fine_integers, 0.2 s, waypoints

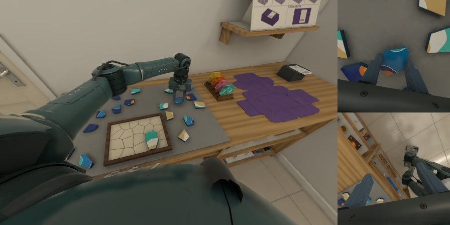R 311 -345 337, -1 0 -100, -96 -27 1, 80. L 595 136 44, -1 -1 -100, -13 99 -1, 41. Base. Head 19 48. Camera 104 26 484, 63 22 -74, 33 -94 0
31092,-34500,33686,24995,-18912,-155,8000,59483,13558,4434,2029,-31287,148,4062,0,0,0,3354,8395

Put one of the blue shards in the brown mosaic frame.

31078,-34494,33691,25143,-18749,-175,8000,49551,17203,6817,3780,-31124,48,3283,1,-4,-2,3340,8383
